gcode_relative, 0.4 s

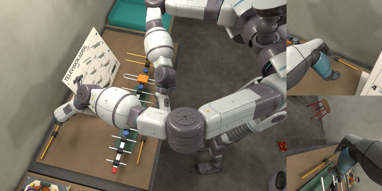R 566 130 109, 54 16 -83, -28 96 0, 38, tips 22 18 153, 22 98 154, 9 54 92. L 986 64 128, 15 -27 -95, -87 -50 1, 38, tips 21 -17 153, 21 -98 155, 9 -54 92. Base. Camera 730 688 1119, -11 -58 -80, -99 13 5

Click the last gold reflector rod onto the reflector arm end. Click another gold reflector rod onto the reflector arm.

T1 G91 G1 X13.5 Y27.5 Z-38.5 A1.3 B-2.8 C-7.0 S38.2
T2 G91 G1 X62.2 Y23.6 Z-39.3 A-1.8 B-0.9 C8.7 S38.5
